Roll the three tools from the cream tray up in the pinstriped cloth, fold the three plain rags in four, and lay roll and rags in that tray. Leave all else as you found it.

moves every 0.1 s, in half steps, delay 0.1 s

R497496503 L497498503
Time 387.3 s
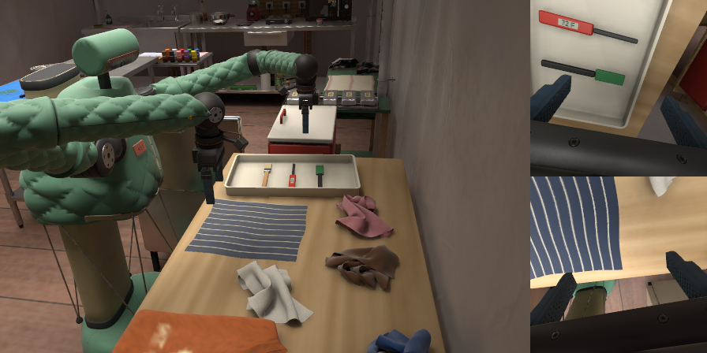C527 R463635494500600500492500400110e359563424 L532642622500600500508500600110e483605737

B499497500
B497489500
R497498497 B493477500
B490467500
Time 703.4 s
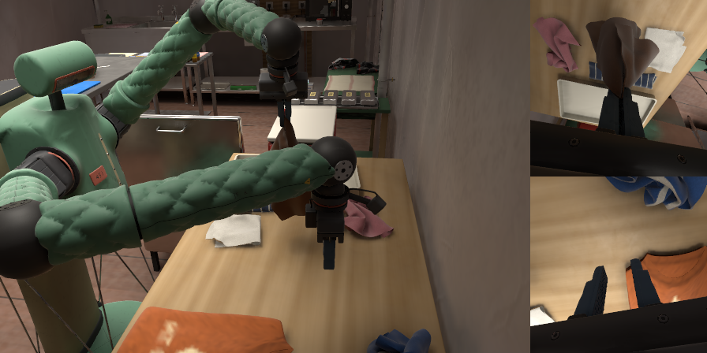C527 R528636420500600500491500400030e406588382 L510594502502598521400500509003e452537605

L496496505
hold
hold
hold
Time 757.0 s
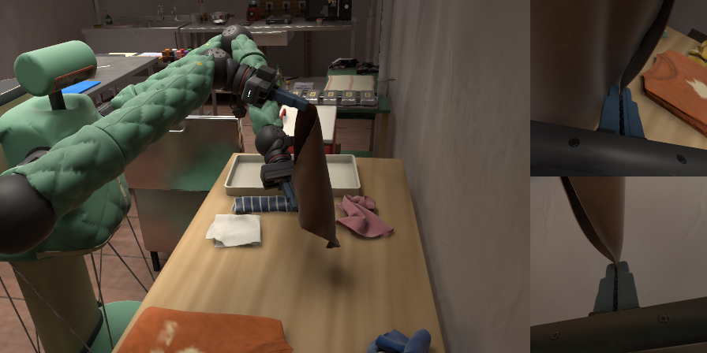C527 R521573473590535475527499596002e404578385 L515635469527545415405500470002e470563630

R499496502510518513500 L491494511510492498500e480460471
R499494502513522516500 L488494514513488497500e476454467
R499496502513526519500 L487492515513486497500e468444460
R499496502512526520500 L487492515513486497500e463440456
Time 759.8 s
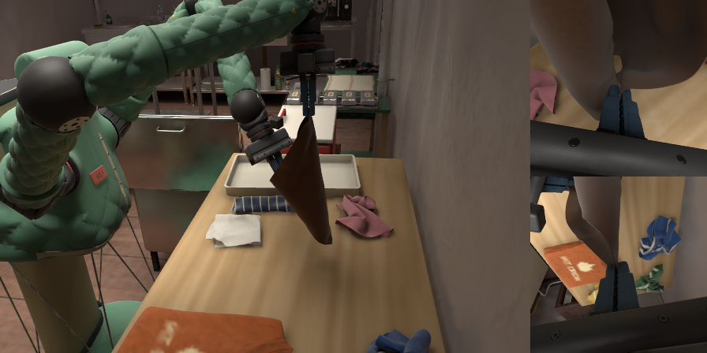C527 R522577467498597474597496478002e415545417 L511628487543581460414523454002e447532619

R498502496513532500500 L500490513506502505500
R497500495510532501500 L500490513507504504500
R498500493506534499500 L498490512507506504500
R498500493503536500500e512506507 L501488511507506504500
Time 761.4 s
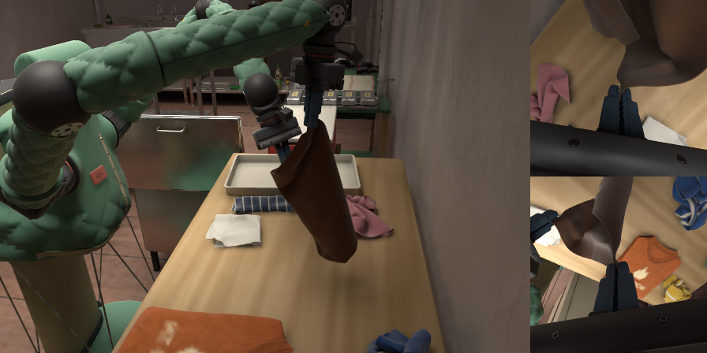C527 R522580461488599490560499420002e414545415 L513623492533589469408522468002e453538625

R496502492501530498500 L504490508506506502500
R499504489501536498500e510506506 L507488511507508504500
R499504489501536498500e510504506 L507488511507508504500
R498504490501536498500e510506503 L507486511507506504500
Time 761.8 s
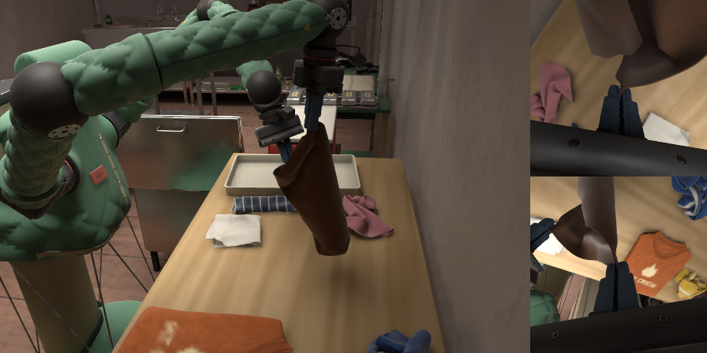C527 R522582459487599493542499409002e412545414 L515622494529591471406522473002e455541625

R496504492501536498500e512506502 L505486509509506502500
R498506490500534500500e510506503 L504488511509506502500
R499506489500534500500 L504486511507506504500
R498504490502534501500 L505488509507506504500
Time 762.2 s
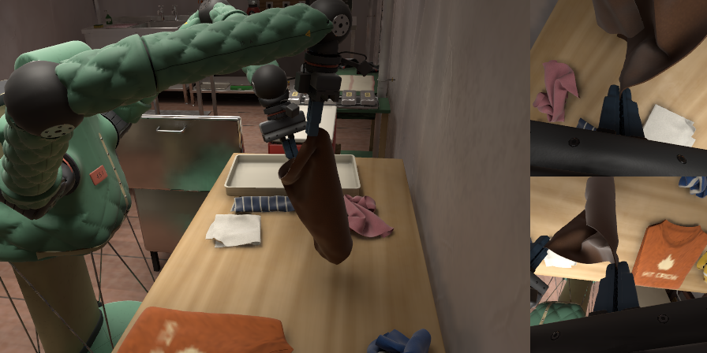C527 R522583456486599497517500401002e411545413 L516619496526593476405521478002e456541625

R498506490503536505500 L507490511507506504500
R498508490505534509500 L505488509505506504500
R498508490504534511500 L504488511505506504500
R498506490504534511500e531532494 L504486511506506505500
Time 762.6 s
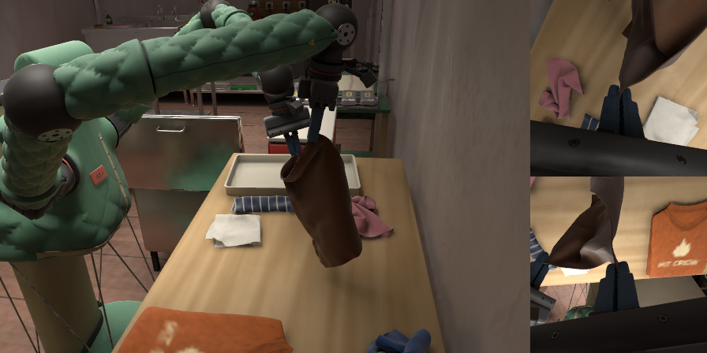C527 R522586453481598504491503400002e412547412 L518618497522595479403519484002e457543625

R496506492504534511500e529534493 L504486511506506505500
R497510487504534511500 L505488509505506504500
R498508490504534508500 L504488511506506502500
R499508492504534508500e524530494 L504486511507504504500
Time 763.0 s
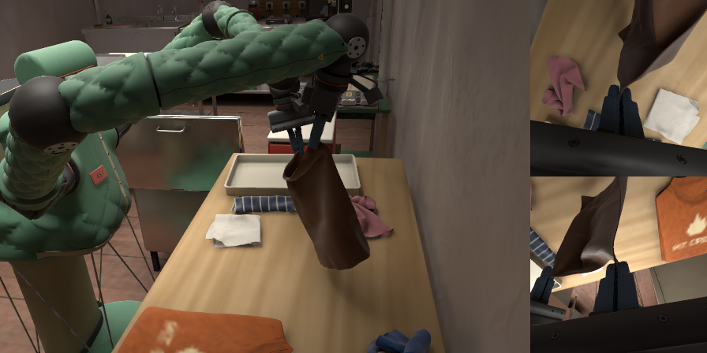C527 R522588450475596513465504406002e413551409 L519616499518597482402516489002e458544624

R498508490504532511500e527540489 L502488510506504505500
R499512489504534511500 L505490509506506505500
R501510490505534509500 L505490509506506505500
R499510492505534509500e518532491 L504488508506506505500
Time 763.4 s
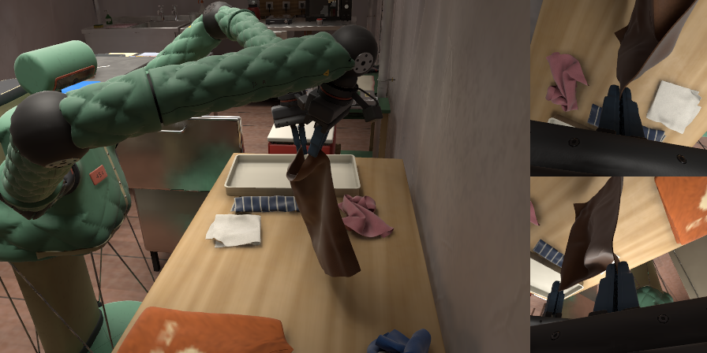C527 R522591448473594521445503416002e414555406 L521614500515598486401514493002e459545623

R496508492504534508500e518542484 L504484508505506504500
R496510492505532509500 L505486507506504502500
R496510492508532509500 L505486507507504504500
R498510493510534506500e505536478 L505488507507504504500
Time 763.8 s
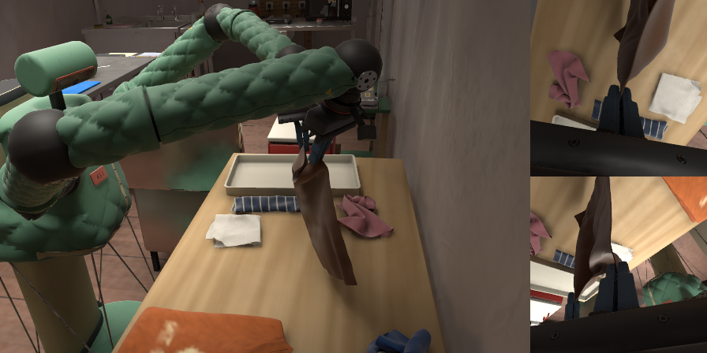C527 R523594446473591531426501433002e414561402 L522612502511599490401511497002e459546621

R497510495513534503500e504548470 L505488507507504504500
R497512495515532504500e500550469 L505488507507504504500
R498512493515532504500e500548472 L503490505507504504500
R498512493515532504500e497552469 L506488508507504504500
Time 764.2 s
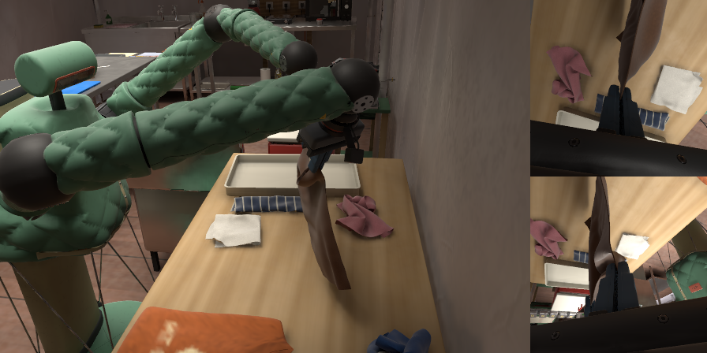C527 R523597444479586547411503455002e410570393 L524610502507600496400507501002e460546617

R497512495515532504500 L505488507507504504500
R497512495515532504500 L506486505507504504500
R495512496515532504500e486540473 L505488507507506504500
R495514493515532504500e489552470 L505488507507504504500
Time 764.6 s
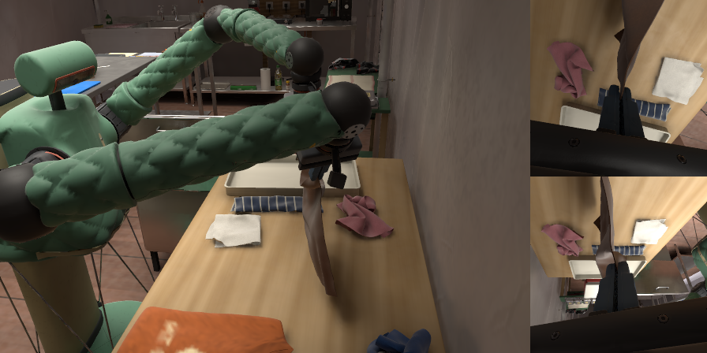C527 R523600442488580558403503475002e405576387 L525608503505600501400505504002e460547615

R496512492515532504500e485548472 L505490504507504504500
R496512492513530503500 L505490504507504504500
R495510496512526502500 L503490505507504504500
R496504499507518501500 L502492504
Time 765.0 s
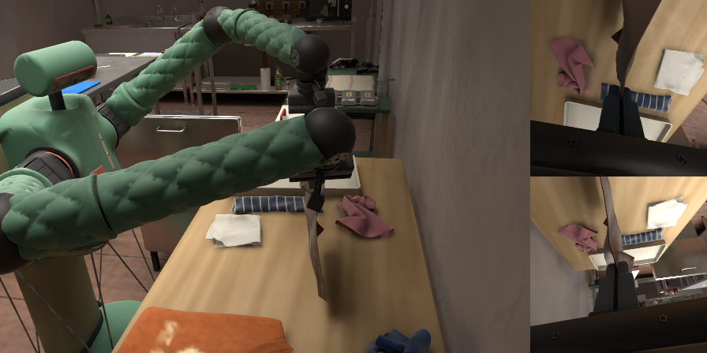C527 R522604439502573569400501501002e397586378 L527606504502600507400501508002e460547610

R497500500504512501500 L500494503
hold
L499496504
R497498503
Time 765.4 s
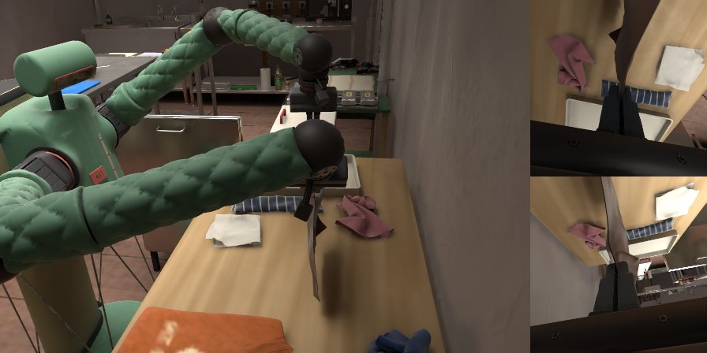C527 R522605439506571570400500508002e395587377 L527605504501600508400501509002e461547609

hold
hold
hold
R497494503
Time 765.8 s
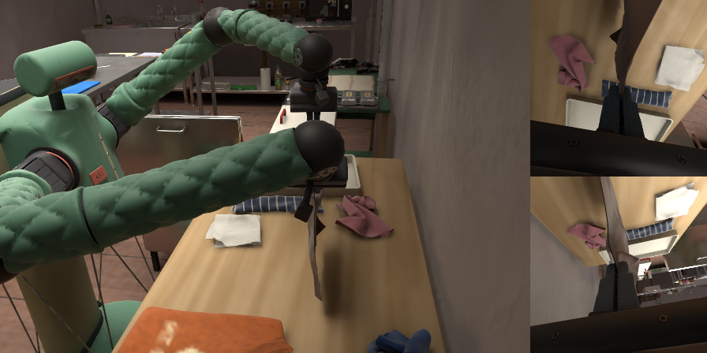C527 R522605439506571570400500508002e395587377 L527605504501600508400501509002e461547609

L496496505
hold
hold
hold
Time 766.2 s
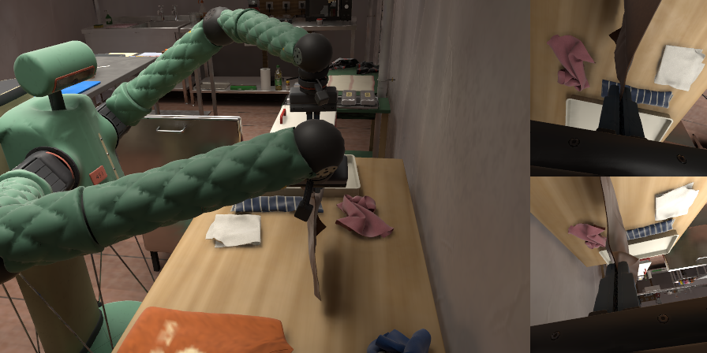C527 R522605439506571570400500508002e395587377 L527605504501600508400501509002e460547610

hold
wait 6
R499496504500502500500 L505496504502502501500
R501494506503504500500 L512494507502504501500
R506494505504506498500 L525494510500506500500e513522475
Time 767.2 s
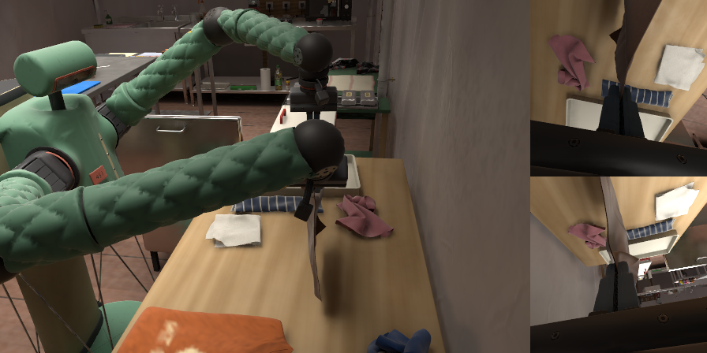C527 R522605439506571570400500509002e395587377 L528605504501600509400500509002e461548609

R512494505506508499500 L538492514498508499500e516526472
R519494505508510499500 L550492515500510500500e521534465
R526494506508512499500e526518506 L557494513500510500500
R530494504508514499500e527526505 L558496509500512500500
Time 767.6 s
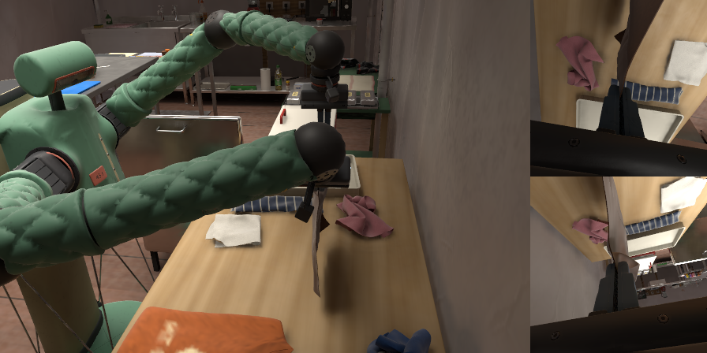C527 R526604440511567574401500515002e396589377 L538604507501600509401500516002e463552606

R533496501508512496500e530524507 L557498506500512500500
R537494499508510496500e538524511 L557496503501510498500
R541494498506508499500e548526517 L557498498501508498500
R552500494503506500500e562526526 L559502492
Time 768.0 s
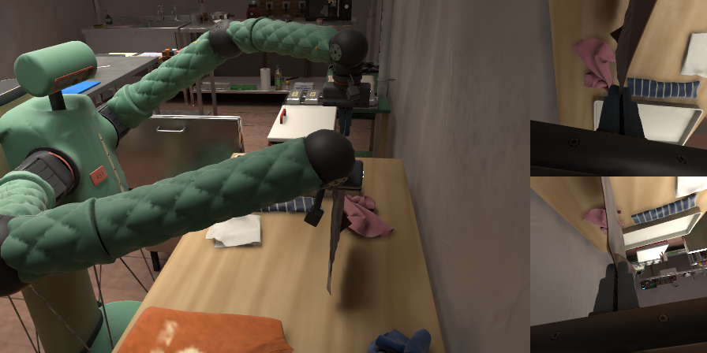C527 R534604440518562576403500523002e401593378 L551604507502600509403499524002e466558597

R560506490e570530532 L561510489
R560512487 L557512488
R550518487 L545518490
R531522494 L526524493
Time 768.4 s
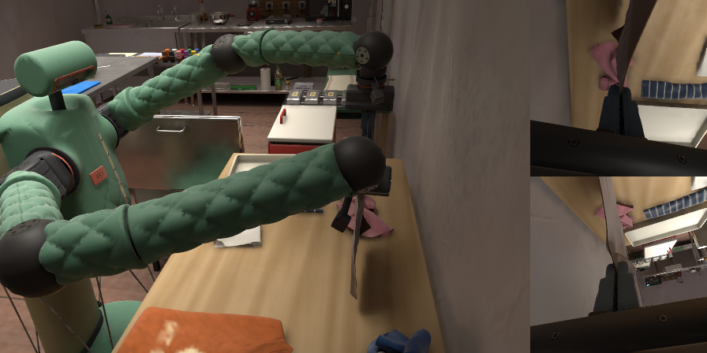C527 R547607437519561577403500524002e413597384 L564607504501600509403499525002e469568583

R514526499e537530515 L511528499
R503522503e526534509 L502524504
R499516502e522528508 L499518504
R499506502e521520509
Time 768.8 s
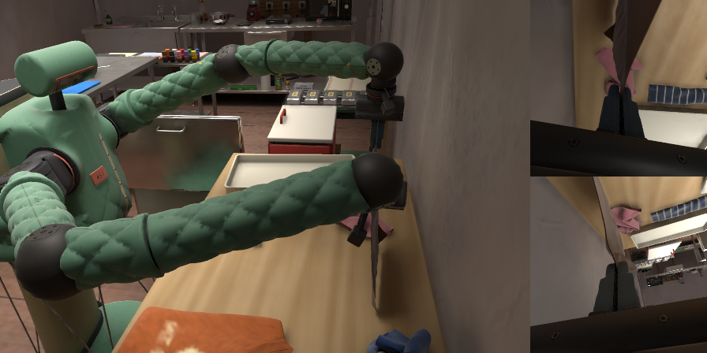C527 R550613436519562576403500525002e414601384 L567613503502600509403500525002e470571582

hold
L496498505
R497496503
hold
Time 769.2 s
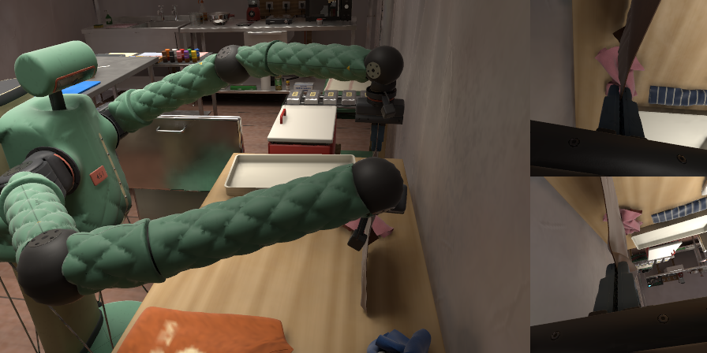C527 R551613435519561576403500525002e415602384 L567614503502600509403500525002e470571583

hold
hold
hold
hold
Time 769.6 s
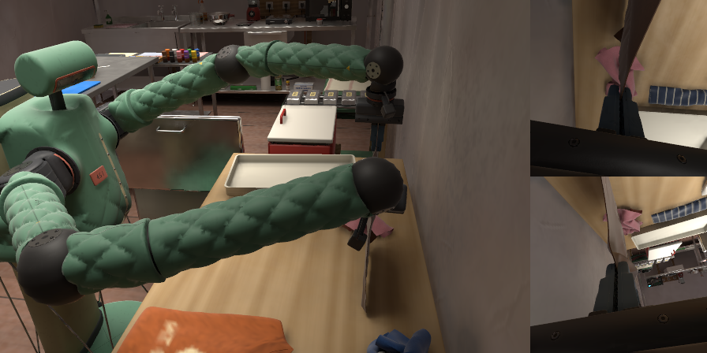C527 R551614436519562576403500525002e415602384 L568614503502600509403500525002e470572583

hold
hold
hold
hold
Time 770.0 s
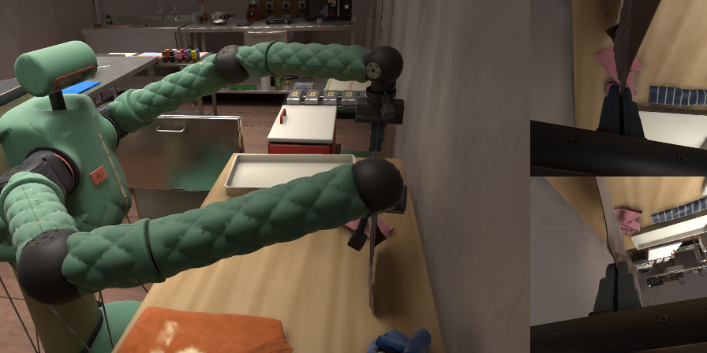C527 R551614436519562576403500525002e415602384 L568614503502600509403500525002e470571583

hold
hold
hold
hold
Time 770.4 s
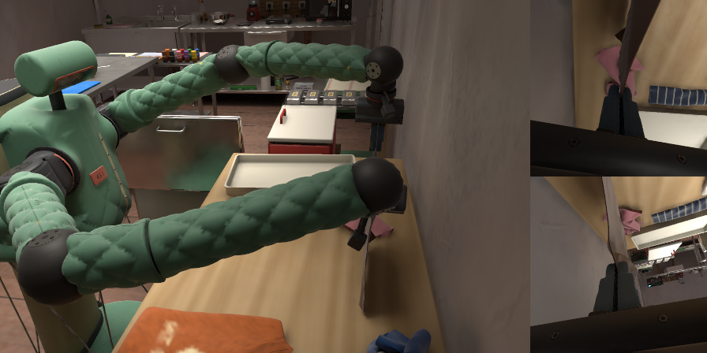C527 R551614436519562576403500525002e415602384 L568614503502600509403500525002e470571583

hold
hold
hold
hold
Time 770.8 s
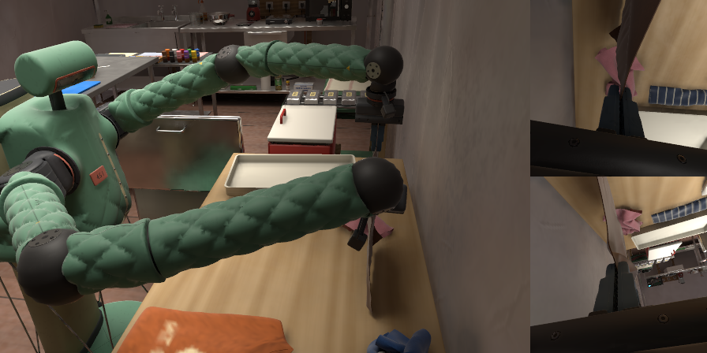C527 R551614436519562576403500525002e415602384 L568614503502600509403500525002e470571583

hold
hold
hold
hold
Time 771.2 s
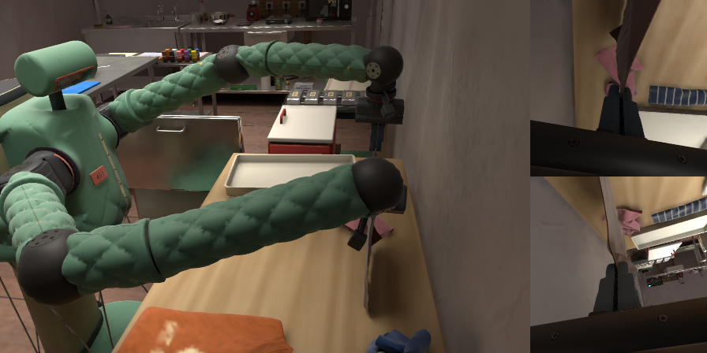C527 R551613436519562576403500525002e415602384 L568614503502600509403500525002e470571583

hold
hold
R492498504 L491500505
R485502506 L484504507
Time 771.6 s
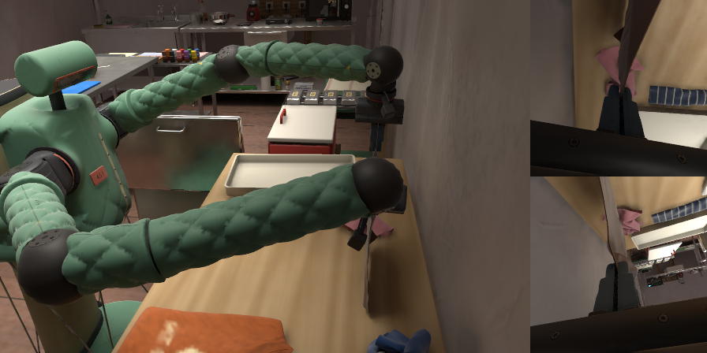C527 R551614436519562576403500525002e414602383 L567614503502600509403500525002e470571583

R474510509 L475510511
R465516510 L466516513
R459520512497500500500 L456520515
R452522514 L452524514497500500500
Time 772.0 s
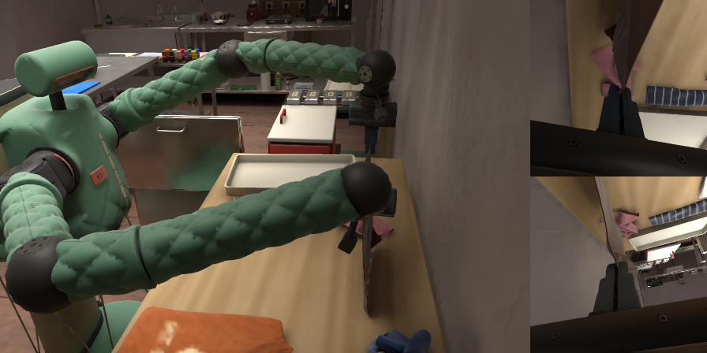C527 R546616437520562576403500525002e410604380 L563616504502600509403500525002e471568590

R449524515497500500500 L449524515
R450524513496500502500e476510485 L449524515
R450526513493500502500 L447526513e502500520
R449524515493500502500 L449526515
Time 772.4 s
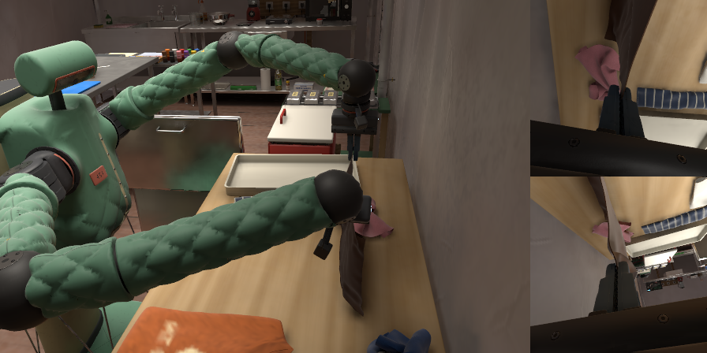C527 R534623440519564574403500525002e399607374 L551623507502600508403500525002e470563605

R450526513493500502500 L450524516
R450524513 L449526515
R449524515496500502500 L450526516
R449524515495500503500e478510489 L449524515
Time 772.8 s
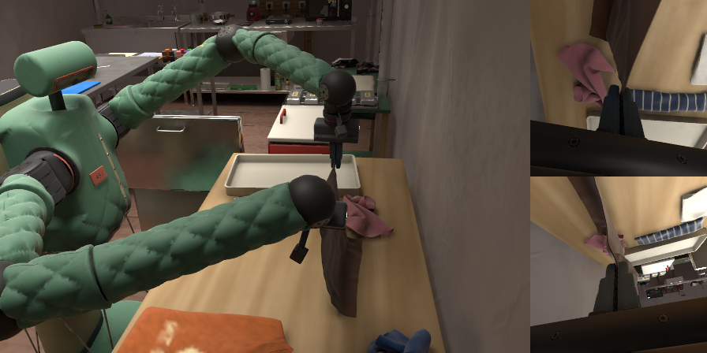C527 R524629442519567572403500525002e391610370 L541630510502600508403500525002e469560613

R449524515493498502500e475506490 L449524515
R449524515494500501500e475508490 L449524515
R449526512496500502500 L449524515
R449524512496500502500 L449524515
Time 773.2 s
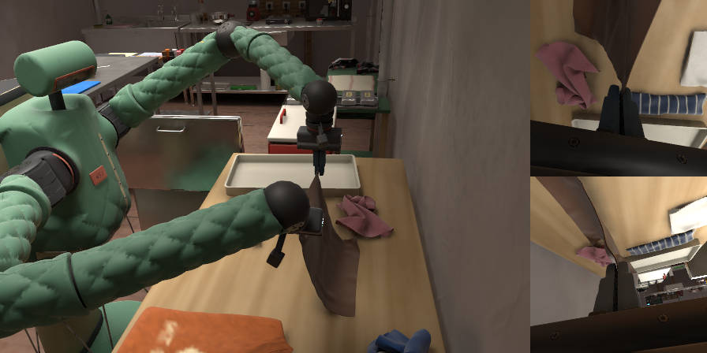C527 R513636445518570569403500525002e383611367 L530636513502600508403500525002e468558620

R450524513494500501500 L450526513e503504505
R452526514493500502500 L452528514e502504504
R452526514493500502500 L452526514
R450530513 L450528513
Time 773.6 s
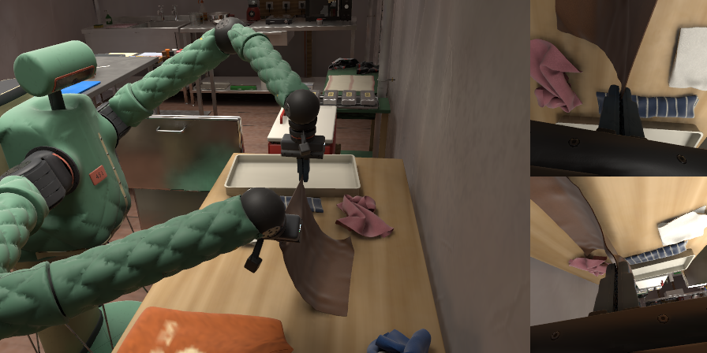C527 R503642448517573566403500525002e375614364 L519642515502600508403500525002e466557624

R451528512496500502500 L452528514
R450528513493500502500 L450530513
R452526514493500502500 L452528514
R452528514493500502500 L452526514e503504500
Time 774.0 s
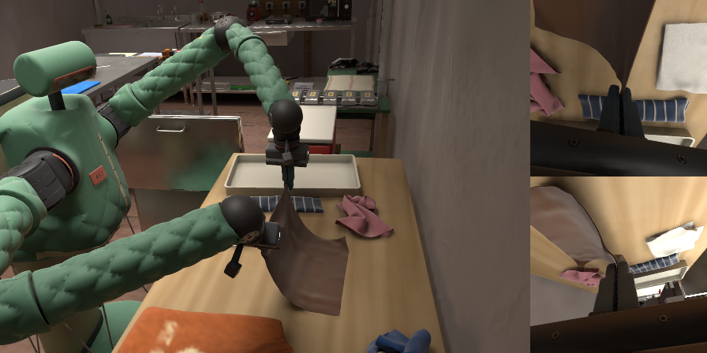C527 R492649450516576563403500524002e368617362 L509649517502600508403500525002e466556628

R453528513493500502500 L453526513e503502497
R450528513493500502500 L450528513
R457524511493500502500 L456524513
R463520511 L461522512
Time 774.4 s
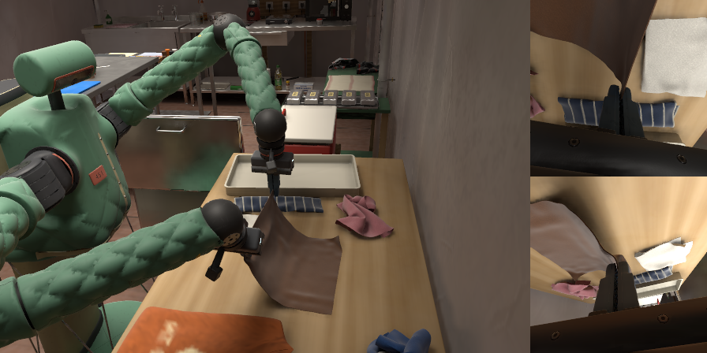C527 R482655453515579559403500525002e362619361 L499655520502600508403500525002e465555631

R472514508496500502500 L474514509
R482506506 L484508507
R492500504 L492502504
hold
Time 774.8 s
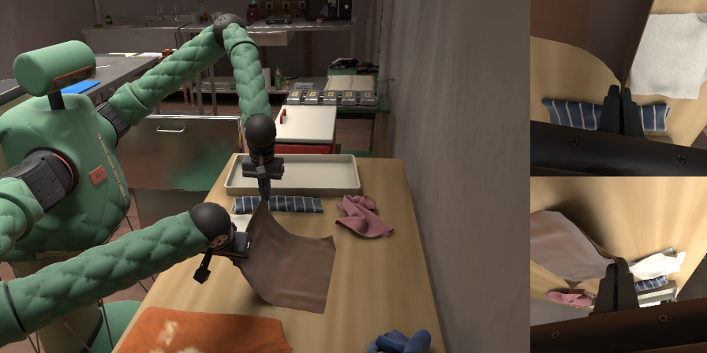C527 R478658454514581557403500524002e360620361 L494658521502600508403500525002e465555632

hold
hold
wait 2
R503496503 L502496501
R508496499497500500500 L508496499502500501500
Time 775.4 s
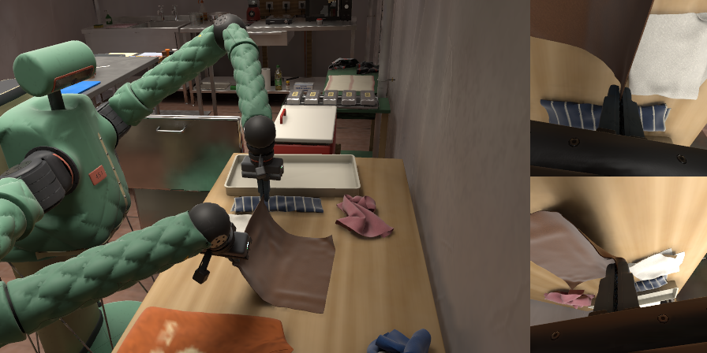C527 R478658454514581557403500524002e360620361 L494659521502600508403500525002e465555631

R519496495 L517496496500500503500
R532494493499500502500e536488507 L526496493500500503500
R539494491e542484509 L535496493502498504500
R542494491499500502500e548486511 L539494491501498506500
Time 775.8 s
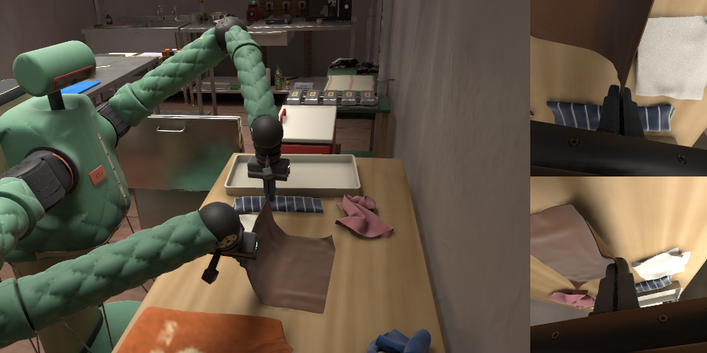C527 R484658452513582556403499524002e366618362 L500658520499600509403497524002e467558629

R542496491499500502500e548490511 L539494491501500506500
R543496492497500503500e548486511 L539496491502500504500
R545498490 L539500491502500507500
R542502491497502503500 L542502491502500510500
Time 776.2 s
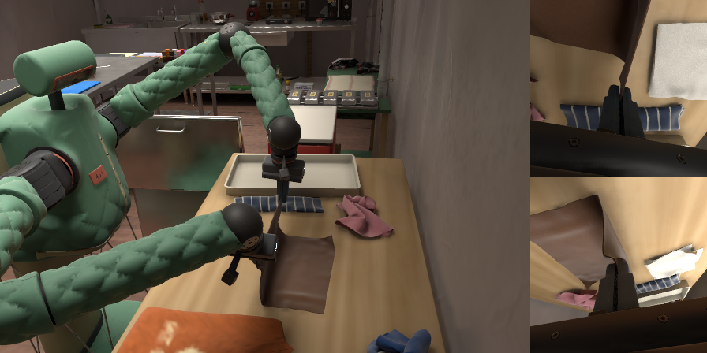C527 R494658450511582556403497523002e374615364 L509658517494599510403492524002e470563625

R540508492498502506500 L543506492502500510500e523540460
R542510493498500506500 L540508492502500510500e522540455
R539514491496500505500 L538512492504500511500
R538516492496500505500 L538516492503500513500
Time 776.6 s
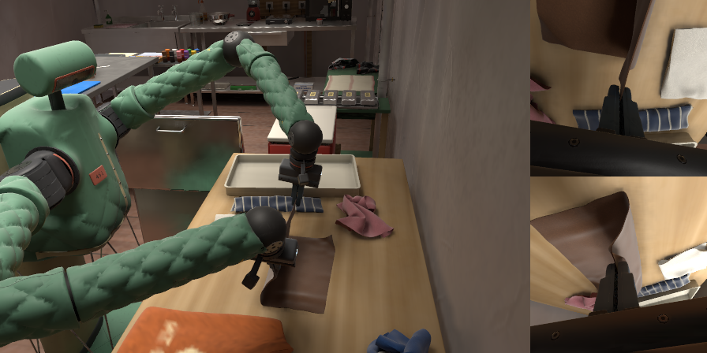C527 R503661447508584554403494524002e383614366 L519661515486598513404483523002e474569619

R536518494498500506500 L538518492503500513500
R535522493496500507500 L535522495503500513500
R532526493496500507500 L532524496504500514500
R531528494498500506500e550498521 L531524494504500514500
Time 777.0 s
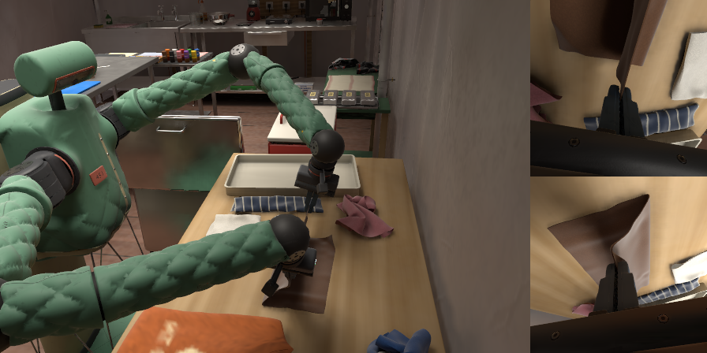C527 R511667445503585553403489524002e391614370 L527666513476596515406473523002e478579612

R531528494498500506500 L529524493504500514500
R528528495498500506500 L528522495503500513500
R524528496 L524520496501500511500
R518524497499500504500 L520518498502500510500
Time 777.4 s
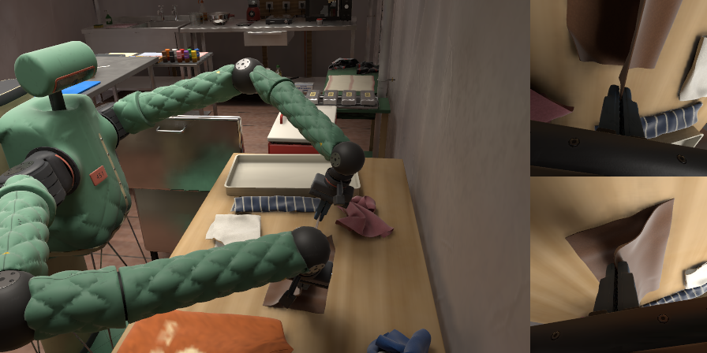C527 R517673444500585552404485523002e397613372 L533671511467593517409464522002e480587606

R513516497 L513512497502500507500
R507508501 L506506499
R502502501
L497496503500500500500
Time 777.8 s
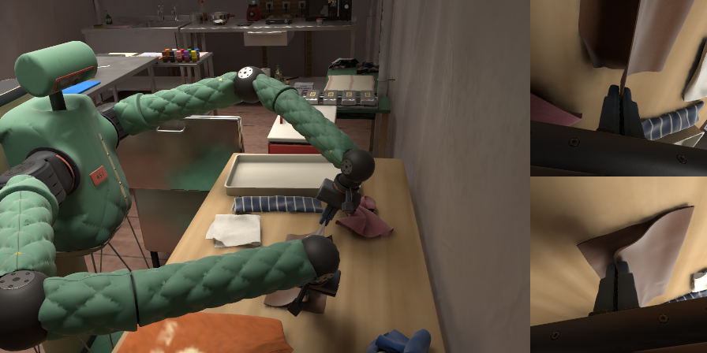C527 R520677443498586552404484523002e401615374 L535674511463591518411460521002e481592601

hold
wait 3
R499496502
hold
hold
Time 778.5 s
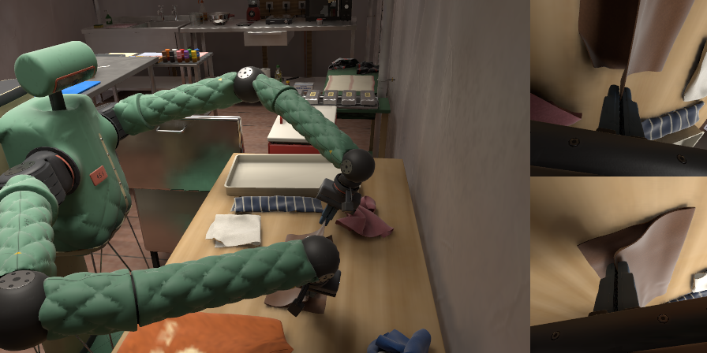C527 R520677443498586552404484523002e401615374 L535674511463591518411460521002e482592601

R500498500499500502500 L500498503500500503500
R501502498 L502500501
R506506499 L503504500502502504500
R508510496 L506504499502502507500
R511512496497502500500 L507508498501500508500
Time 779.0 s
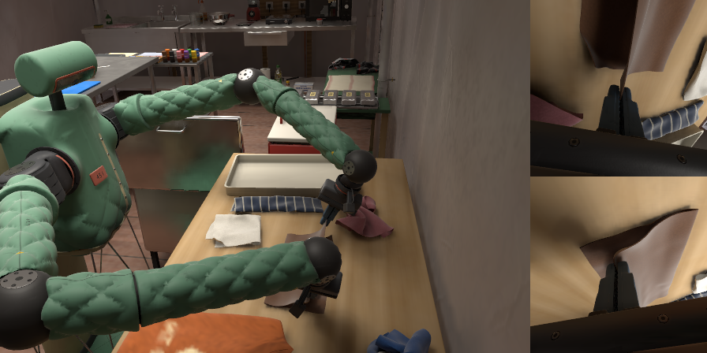C527 R521678443498586551404483523002e403616374 L536674510460590519412457522002e482595598

R512514495 L508508499501500508500
R511514496496500499500 L507508498502500507500
R508512496495500496500 L506508499502500507500
R504506498497500497500 L503504500
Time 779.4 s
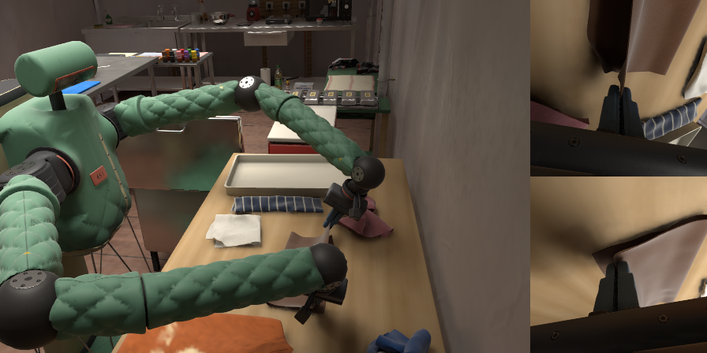C527 R524682441498587549404484524002e405616375 L539677509455587520415451521002e482601594

R501502498 L502502501
hold
L497498503502500501500
R499498502
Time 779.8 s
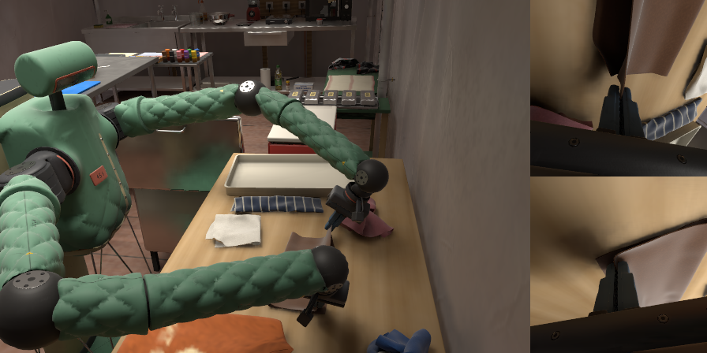C527 R525683441499587549404485524002e405617376 L539678509454586520416450521002e483601593

hold
hold
R499498502498500499512 L497498503498500499514
hold
